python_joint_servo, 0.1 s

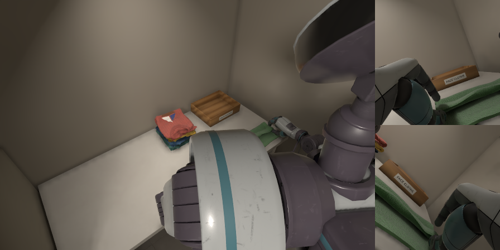R joints 18 38 -21 96 45 -7 -21, 726 -265 820, 67 12 -73, 63 44 65, 10, tips 22 36 153, 23 80 155, 9 54 93. L joints 41 13 -78 96 -50 -97 106, 605 -83 816, 68 10 -72, -62 -44 -65, 10, tips 22 -37 153, 23 -80 155, 8 -55 93. Torso joints 540. Base. Camera -158 256 1701, 73 -4 -68, -7 -100 -2
right.servo_j([0.318, 0.656, -0.373, 1.668, 0.779, -0.130, -0.365])
right.gripper.move(0.010)
right.move_thumb(0.022, 0.036, 0.153)
right.move_index(0.023, 0.080, 0.155)
right.move_middle(0.009, 0.054, 0.093)
left.servo_j([0.710, 0.230, -1.365, 1.673, -0.867, -1.686, 1.850])
left.gripper.move(0.010)
left.move_thumb(0.022, -0.037, 0.153)
left.move_index(0.023, -0.080, 0.155)
left.move_middle(0.008, -0.055, 0.093)
torso.move(0.540)
base.move(0.000, 0.000, 0.000)

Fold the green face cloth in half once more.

right.servo_j([0.294, 0.660, -0.340, 1.702, 0.766, -0.176, -0.361])
right.move_thumb(0.022, 0.037, 0.153)
left.servo_j([0.702, 0.224, -1.361, 1.697, -0.860, -1.701, 1.833])
left.gripper.move(0.011)
left.move_thumb(0.021, -0.037, 0.153)
left.move_middle(0.009, -0.054, 0.092)
